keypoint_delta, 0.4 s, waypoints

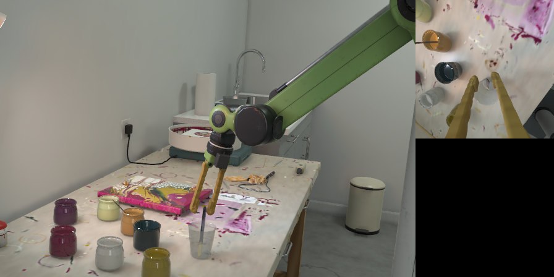R 14 458 1349, -20 98 8, 93 17 32, 30. Camera 574, 1 19 98, 100 -6 0

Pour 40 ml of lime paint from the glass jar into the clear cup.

R479471512472495491522503523
